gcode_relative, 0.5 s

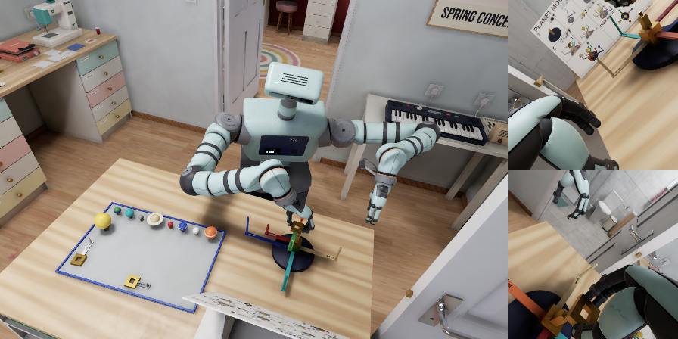R 552 -2 153, 0 0 -100, 40 92 0, 29, tips 13 18 104, 20 60 106, 5 60 105. L 471 261 112, 0 0 -100, -95 30 0, 43, tips 13 -11 104, 21 -67 105, 6 -67 105. Base. Camera 1118 -205 888, -74 7 -67, 4 100 7

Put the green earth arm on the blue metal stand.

T1 G91 G1 X-2.9 Y7.5 Z-10.5 A-0.4 B0.1 C2.2 S14.1
T2 G91 G1 X0.0 Y-0.1 Z0.0 A0.0 B0.0 C0.0 S43.6
